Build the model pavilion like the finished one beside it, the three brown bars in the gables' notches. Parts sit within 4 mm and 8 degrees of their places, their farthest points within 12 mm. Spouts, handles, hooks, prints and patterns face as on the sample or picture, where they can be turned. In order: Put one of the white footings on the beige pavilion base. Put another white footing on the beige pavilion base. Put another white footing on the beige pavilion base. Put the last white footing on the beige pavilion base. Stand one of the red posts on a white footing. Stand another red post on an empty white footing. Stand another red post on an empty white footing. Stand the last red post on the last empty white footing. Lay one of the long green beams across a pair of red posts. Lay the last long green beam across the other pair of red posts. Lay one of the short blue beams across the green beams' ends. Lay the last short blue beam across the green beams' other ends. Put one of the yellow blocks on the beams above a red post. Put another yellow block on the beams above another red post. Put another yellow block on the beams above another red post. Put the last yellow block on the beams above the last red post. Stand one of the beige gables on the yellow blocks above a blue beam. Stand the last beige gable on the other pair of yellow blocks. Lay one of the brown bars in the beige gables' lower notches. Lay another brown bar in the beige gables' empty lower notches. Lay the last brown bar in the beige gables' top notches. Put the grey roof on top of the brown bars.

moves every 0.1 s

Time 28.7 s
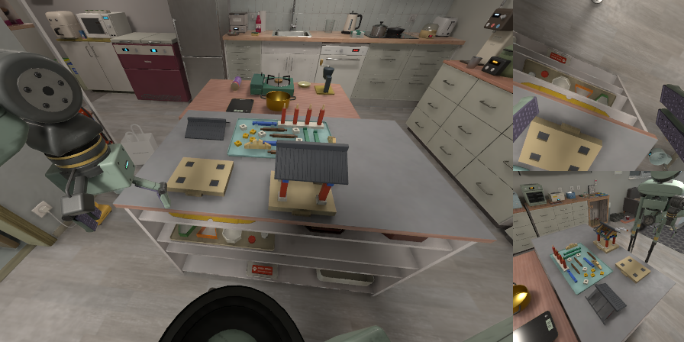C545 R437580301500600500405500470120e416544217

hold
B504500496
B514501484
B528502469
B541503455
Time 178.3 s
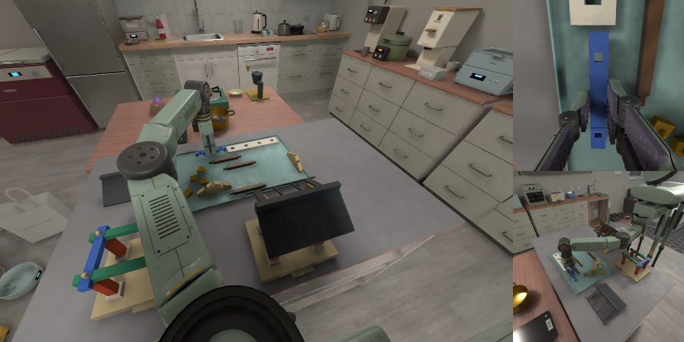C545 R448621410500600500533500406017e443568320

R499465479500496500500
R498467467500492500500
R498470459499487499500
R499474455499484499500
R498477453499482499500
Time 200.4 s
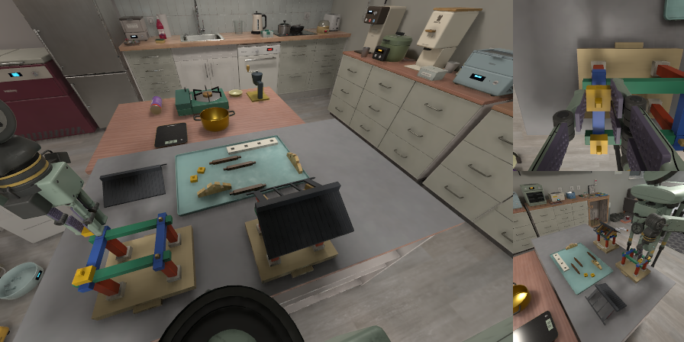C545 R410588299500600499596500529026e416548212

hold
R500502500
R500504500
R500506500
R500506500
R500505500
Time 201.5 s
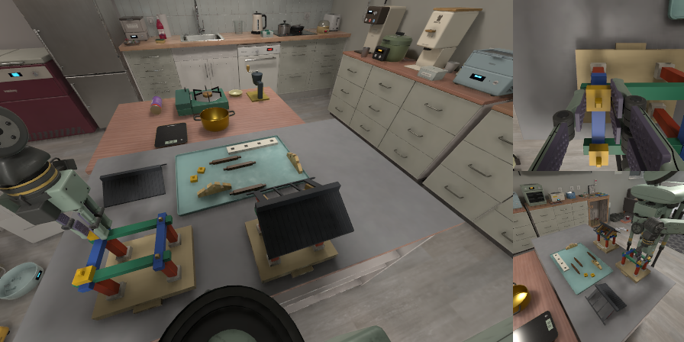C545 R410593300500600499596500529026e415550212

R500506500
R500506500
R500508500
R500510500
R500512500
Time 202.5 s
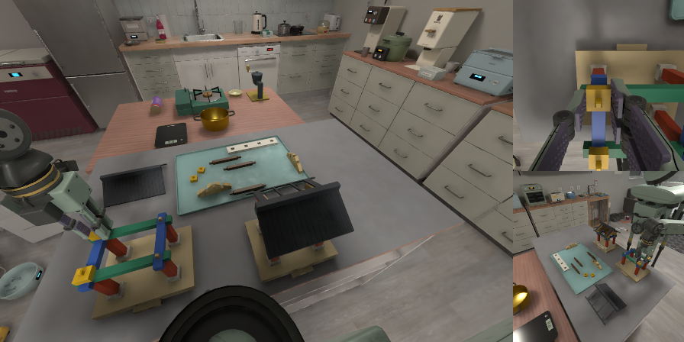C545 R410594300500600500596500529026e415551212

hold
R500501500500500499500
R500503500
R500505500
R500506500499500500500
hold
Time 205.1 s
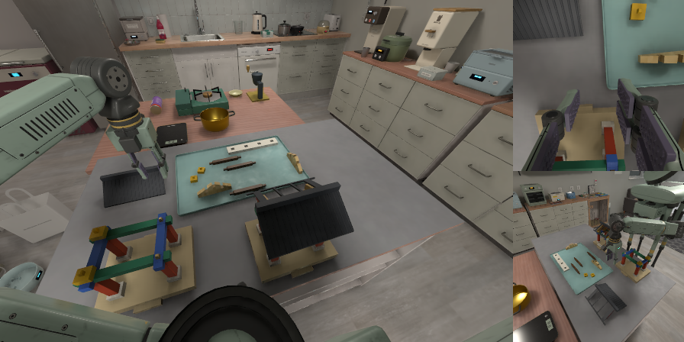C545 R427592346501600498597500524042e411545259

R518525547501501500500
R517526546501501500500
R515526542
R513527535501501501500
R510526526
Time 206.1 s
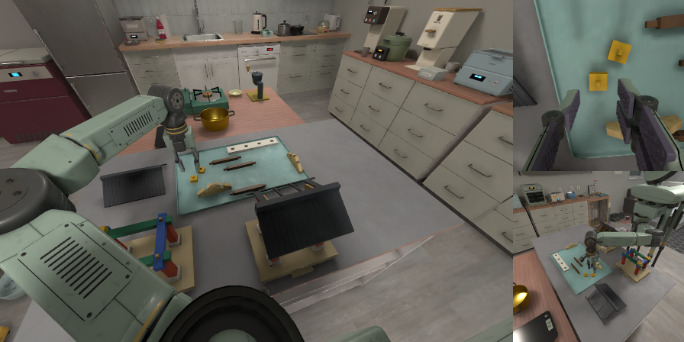C545 R438614373500600499598500522042e416555286

hold
R500501500
R500509500
R500518500
R500524500
R500525500
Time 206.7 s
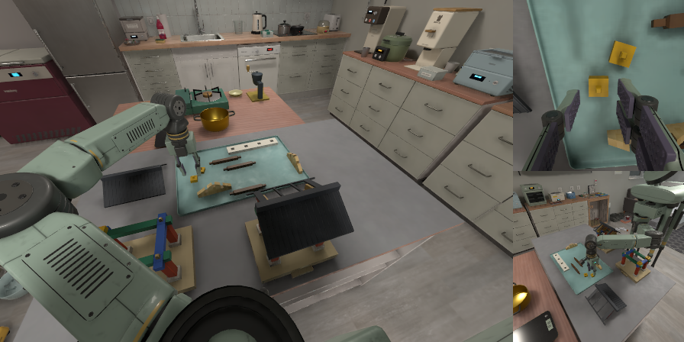C545 R438621373500600499598500522042e415558286

R500521500
R500515500501500500475
R500509500
hold
R500501500
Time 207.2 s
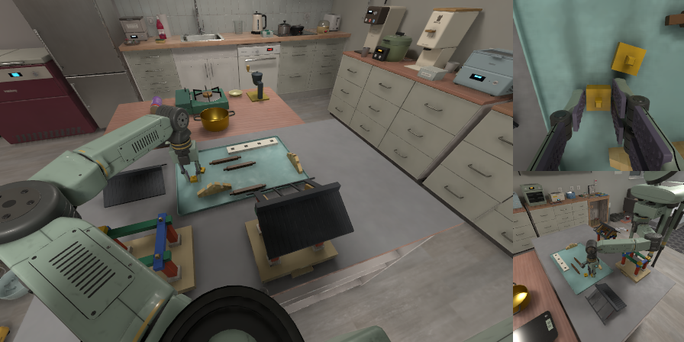C545 R438628373500600500598500522026e414562286

hold
hold
R500489500
R500477498
R500466492
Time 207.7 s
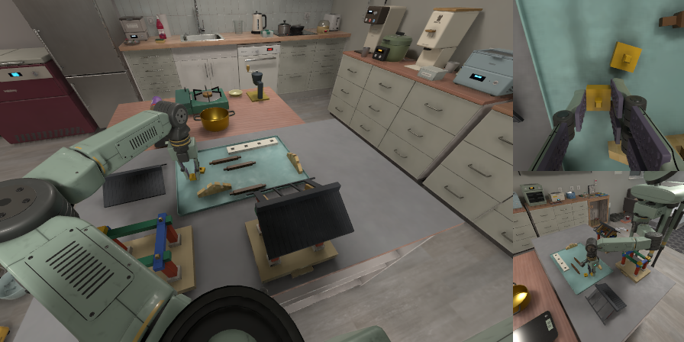C545 R438623373500600500598500522026e415559286

R502462485
R503461474
R504461465499499499500
R504465459
R505470456499499499500
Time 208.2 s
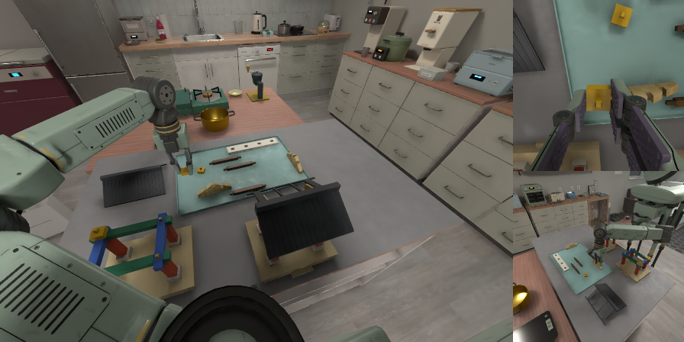C545 R439604361500600501597500523026e413548272

R505474453499499500500
R505476452499498500500e496491458
R506479451e498493458
R506482449499499499500
R506484449499498499500
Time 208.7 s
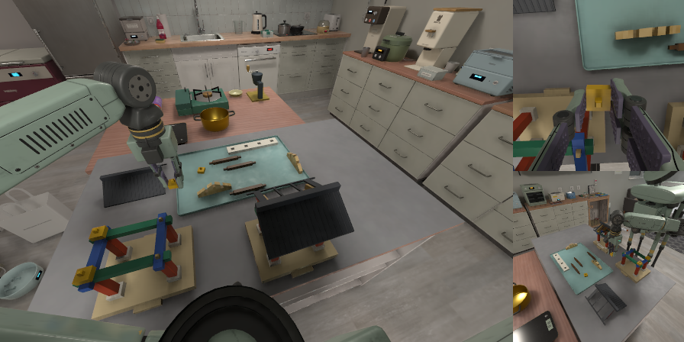C545 R442590332500600501597500525026e411542247

R506486448
R506488448499499499500
R505489447499499500500
R505492447499498500500
R506496451
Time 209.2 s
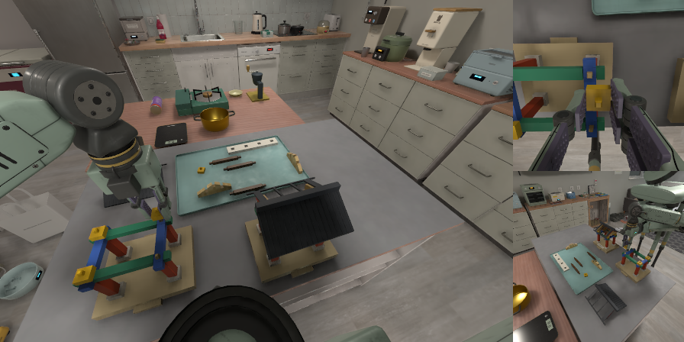C545 R445584303500600501596500528026e415543221

R505501457
R504506466
R502511478
R501514488
R500510496
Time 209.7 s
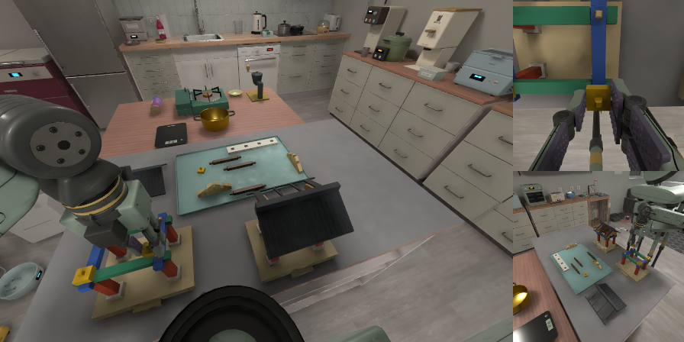C545 R447587288500600500596500528026e418551205

R500503499
R500500500
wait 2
R500502500
R500504500500499500500
R500505500
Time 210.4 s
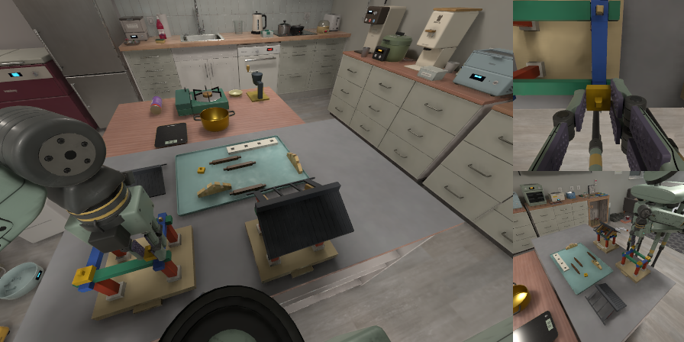C545 R447589287500600500596500529026e418551205

R500506500
R500506500
R500505500
R500505500
R500505500
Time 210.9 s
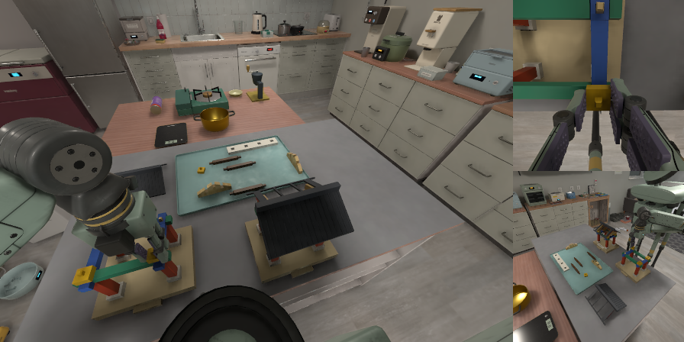C545 R447592287500600500596500529026e418553205

R500505500
R500506500
R500507500
R500507500
R500507500
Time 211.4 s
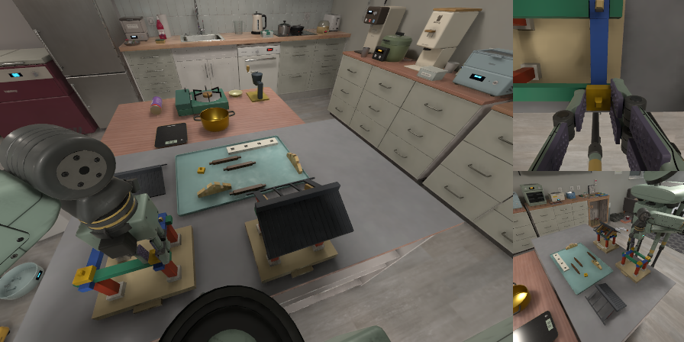C545 R447594287500600500596500529026e418554205

R500510500
R500512500
R500500501
hold
R500501500
hold
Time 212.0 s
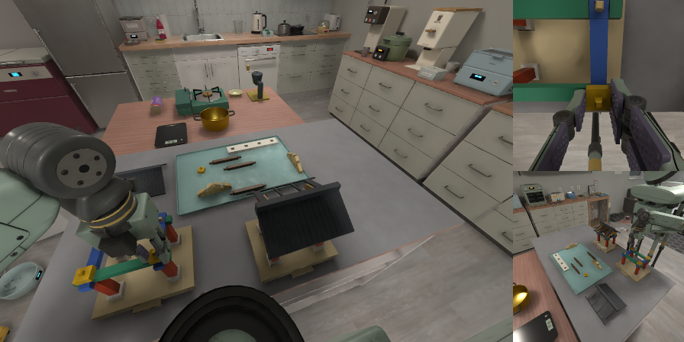C545 R447594287500600500596500529026e418553205

hold
hold
R500503500
R500505500
R500506500
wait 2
R500502500499500500510
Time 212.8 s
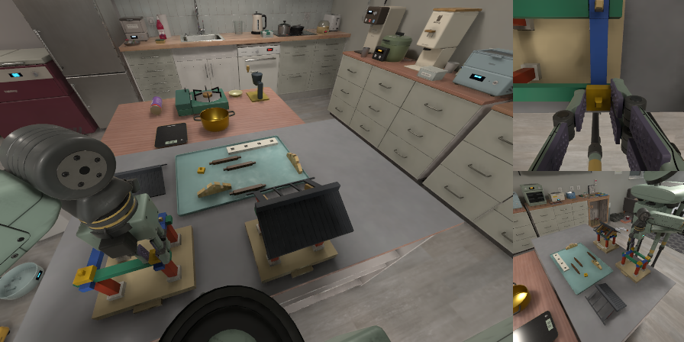C545 R447594287500600500596500529026e418554205

R500500500499500500511
hold
R500498500
hold
R499498500
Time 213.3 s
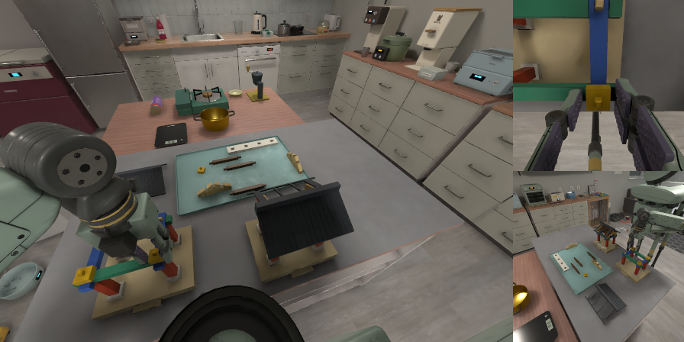C545 R447594287500600499596500529037e418553205

R500489500
R500479501
R500471508
R499468518500501499500
R498478533500503500500
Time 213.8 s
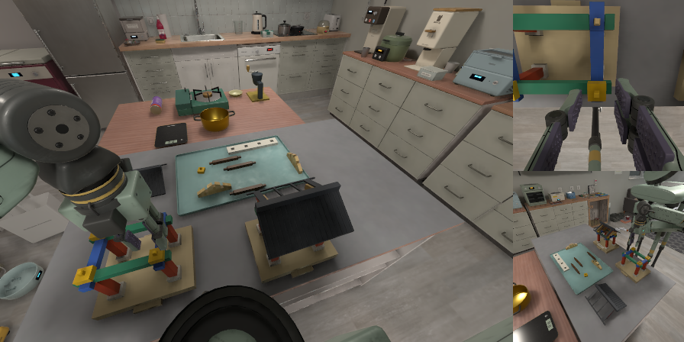C545 R447582291501600500596500529037e418547210

R497492546500504500505
R497503552500505500500
R497508554501506500500e486500554
R498511553501506500500e485511557
R498514553501506500500e489512556
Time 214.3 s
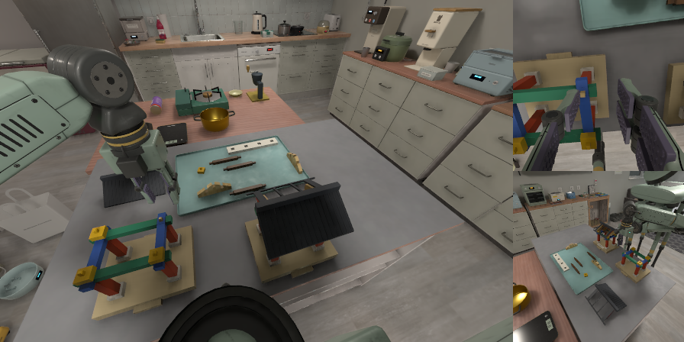C545 R446582315501600499598499521042e411543238

R497516552501506501500
R497516551501507501500
R497517551501507501500
R497518551501506500500
R498519551501506500500
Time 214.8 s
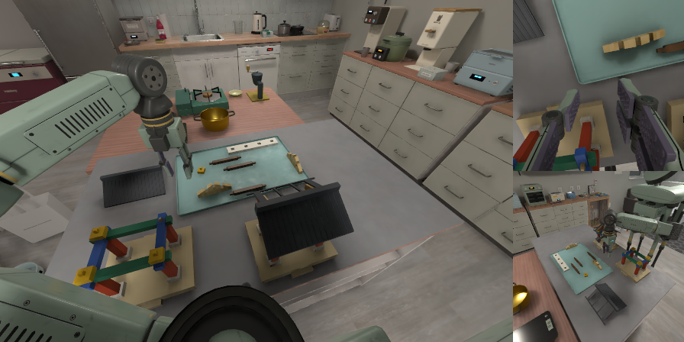C545 R444591346501600499600499508042e411547264

R498519550501506501500
R497520550501506501500
R497522550501506500500e514508540
R497523548501505500500
R498523544501504501500
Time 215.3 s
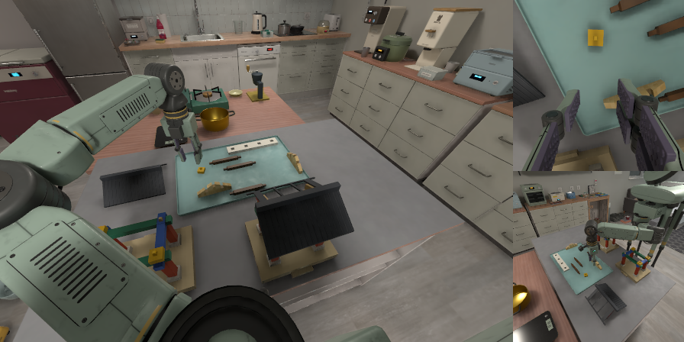C545 R443601373501600498600499497042e418551288

R498523536
R498523527
R499522517501501500500
R499519508
R499512502
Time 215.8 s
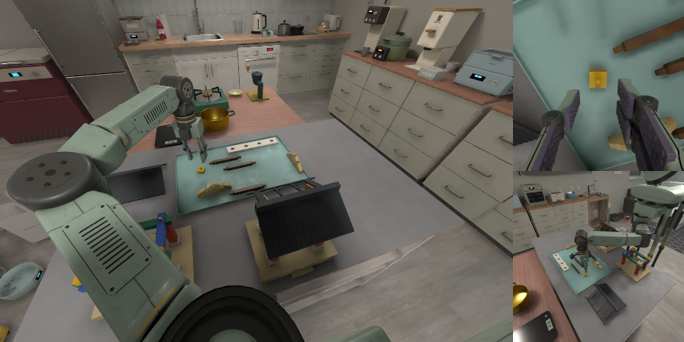C545 R442612385501600498600499495042e423558298

hold
hold
hold
R500509500
R500518500
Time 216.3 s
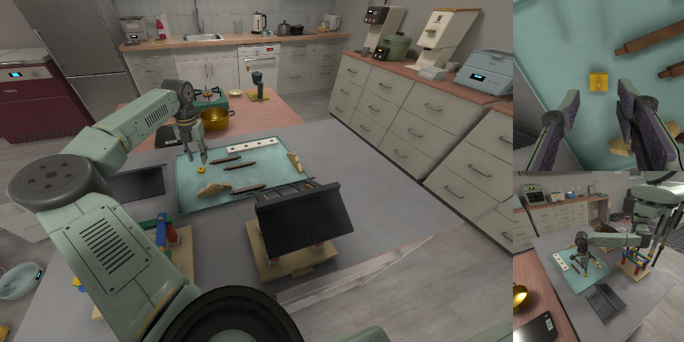C545 R442615386500600499600500495042e422559298

R500524500
R500526500
R500522500
R500516500501500500475
R500508500
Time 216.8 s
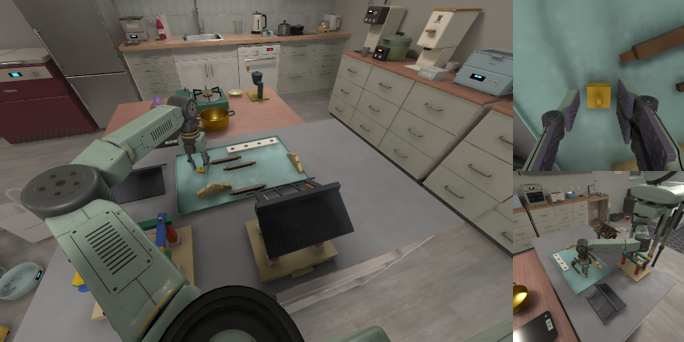C545 R442627386500600499600500495041e421565298

R500504500
hold
hold
hold
R500489499
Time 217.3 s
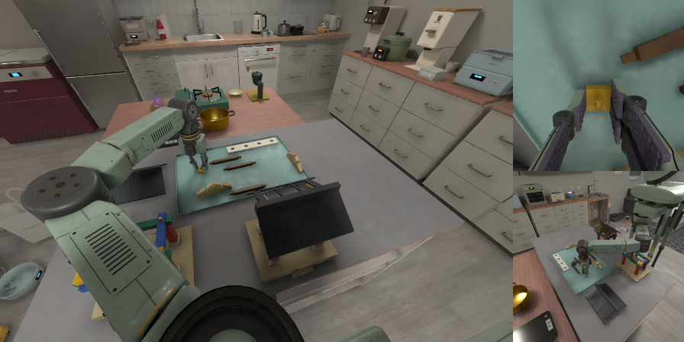C545 R442628386500600500600500495026e421565298

R500477497
R500467490500499500500
R499465481
R499463471499497500500
R499466462499495500500
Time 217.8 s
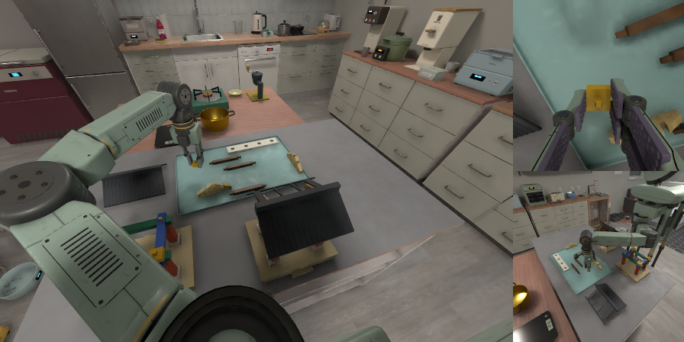C545 R442611378500600500600500497026e418556291

R500468457500495500500
R500471454499494499500
R499474452499493499500
R499476451499492500500
R499478450499492500500
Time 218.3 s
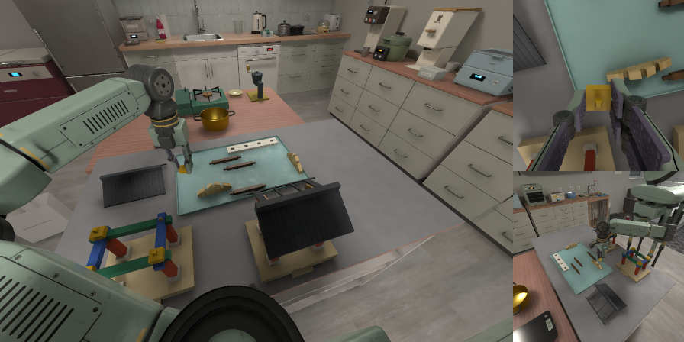C545 R442596353500600501600500509026e412546268

R499480450499492499500e495492456
R499482449499492499500
R499484449499492499500
R500486450498493499500
R500489453498494499500
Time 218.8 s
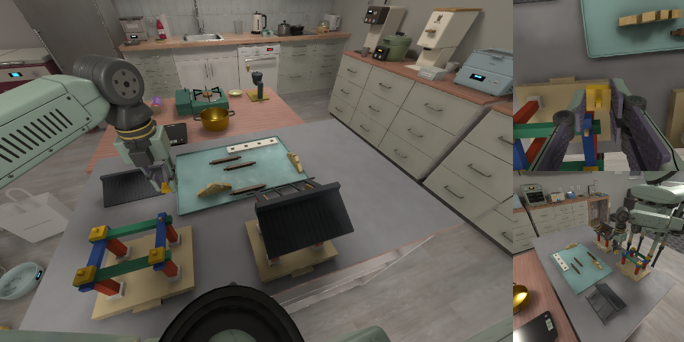C545 R441586325500600500597500524026e411542242

R499495459499495500500
R499500464499496500500
R500507476
R500511487
R500509495
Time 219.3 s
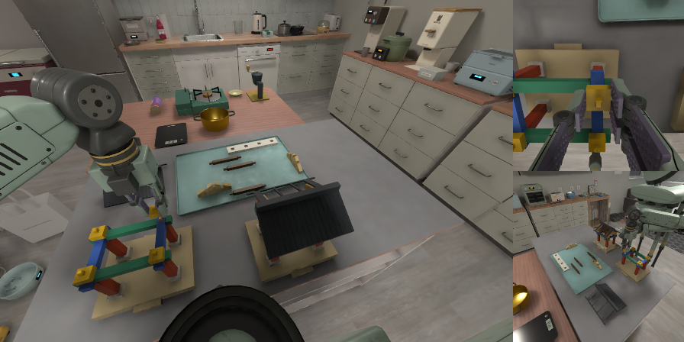C545 R441587310500600499596500529026e413545226

hold
hold
hold
R499501500
R499503500
R500505500
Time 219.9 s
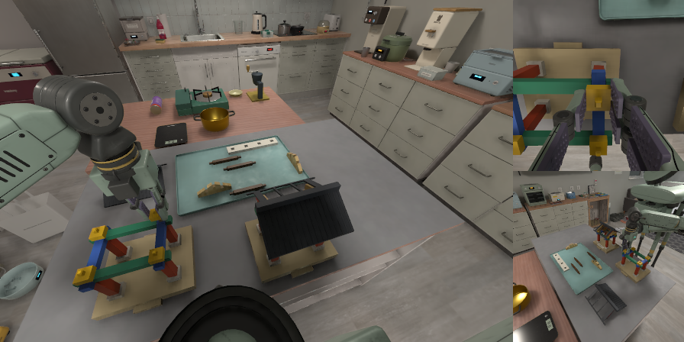C545 R441589309500600499596500529026e413545225

R500505500
R500505500
R500505500
R500506500
R500506500
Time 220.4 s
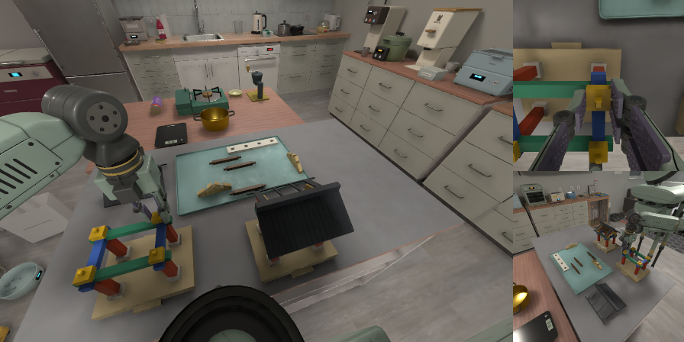C545 R441592309500600499596500529026e412547225

R500505500
R500505500
R499506500
R499507500
R500507500
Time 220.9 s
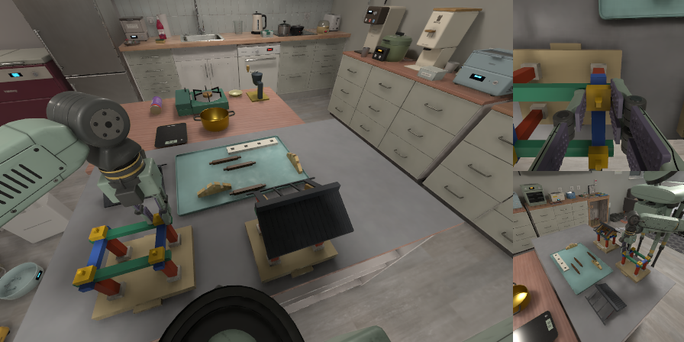C545 R441594309500600499596500529026e412548225

R500509500500500500500
R500511500
R499501501
R499501500
hold
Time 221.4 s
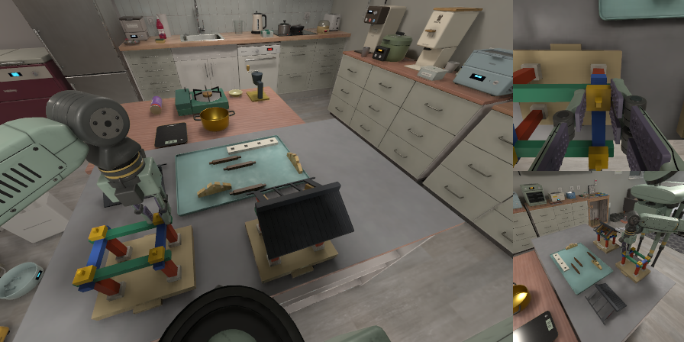C545 R441594309500600499596500529026e412547225

hold
hold
hold
R500504499
R500506499
hold
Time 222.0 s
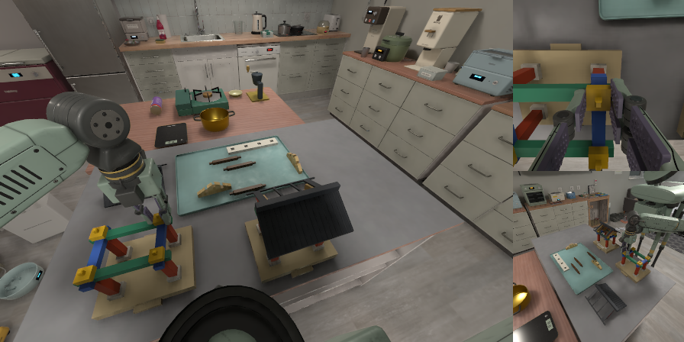C545 R441594309500600500596500529026e412548225

hold
R500503500500500500510
R500500500500500500511
hold
hold
hold
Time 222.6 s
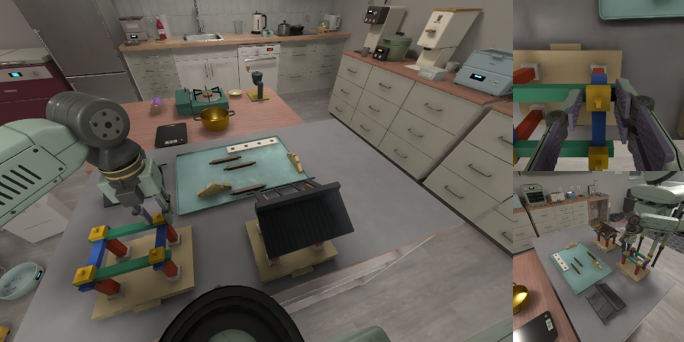C545 R441594309500600500596500529037e412548225

R500498500
R500489500
R500479501
R503472507500503500500
R506472513499507500500
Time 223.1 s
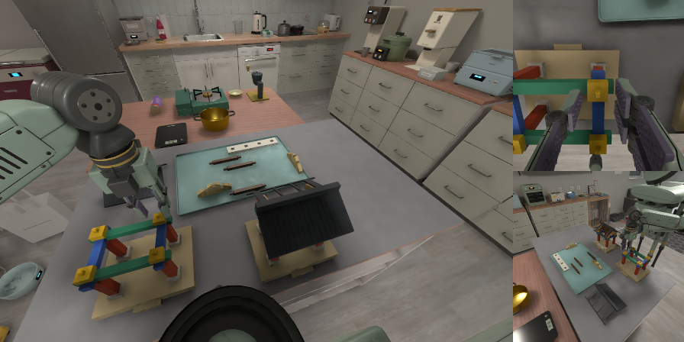C545 R441586310500600500596500527037e413544227

R508482519499512500500
R508494522500517500493
R508503522501518500500
R508506520500518500500
R508506519500518500500
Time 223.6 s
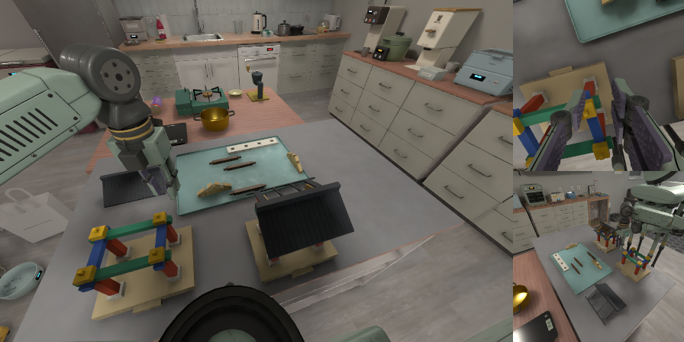C545 R446582321500600499600500498030e411544241

R507506518500519500500
R506507517500518500500
R507507517501518500500
R507507517501518500500
R506508516500518500500
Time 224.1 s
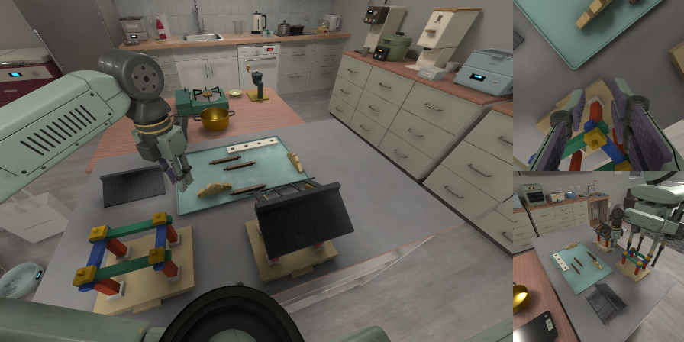C545 R449586331500600499593500464030e409548254

R507508516500518500500
R507508517501518500500
R507509517501518500500
R506510517500517500500e503500516
R507510517500518500500e505493513
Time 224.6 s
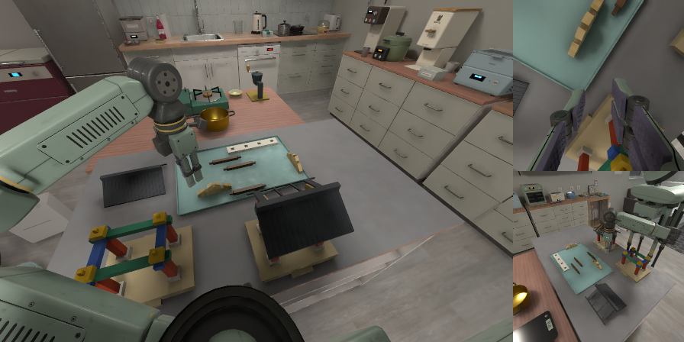C545 R453591340500600499576499435030e410551264

R507510517501518500500e504498515
R508511519501518500500
R508513519500518500500
R508515520500518500500
R508517522501518500500
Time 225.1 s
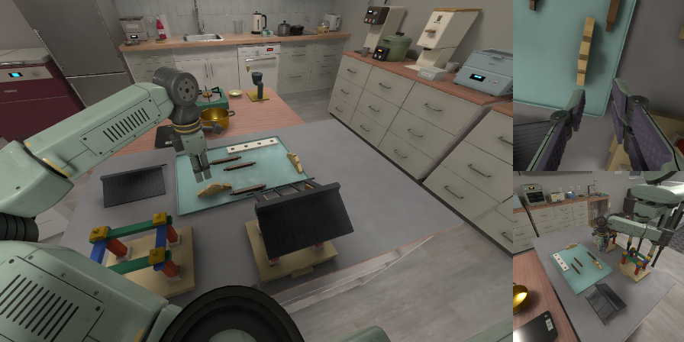C545 R457598350500600499549499413030e412554275

R508521521501514500500
R508524519501509500500
R505522512500505500500
R502519505
R500511501
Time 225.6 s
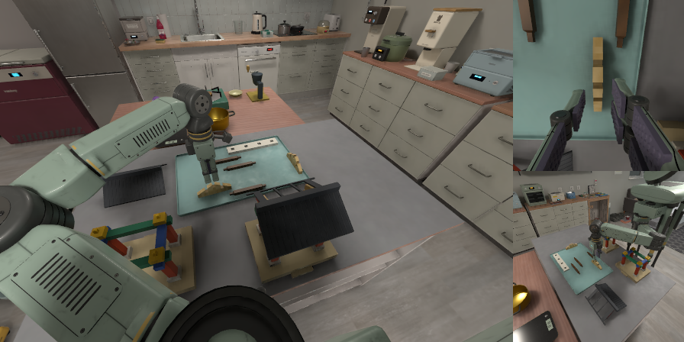C545 R460610358500600499534499406030e413561283

R500503500
hold
hold
R500510500
R500520500
R500527500
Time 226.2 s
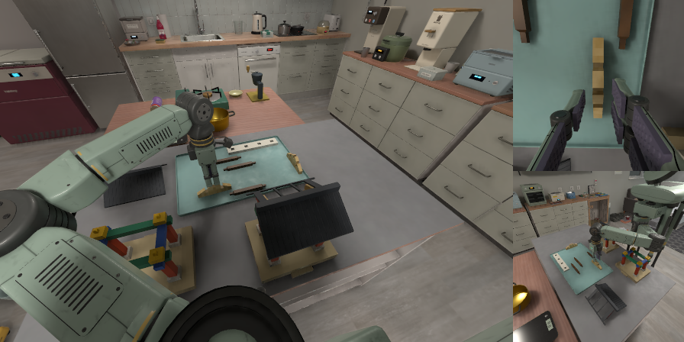C545 R460615358500600499535500406030e413563283

R500527500
R500523500
R500517500501500500478
R500510500
R501505499500500500500
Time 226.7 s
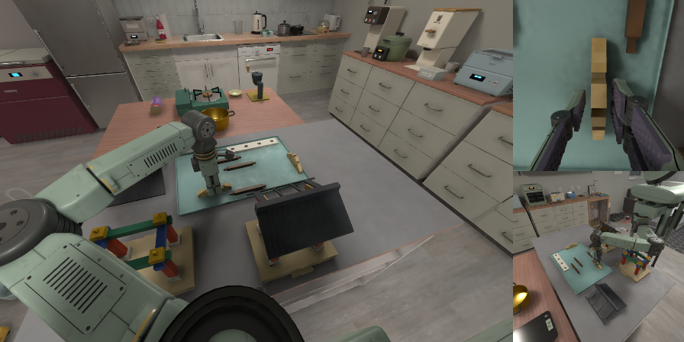C545 R460626358500600500535500406027e412568283

hold
hold
hold
hold
hold
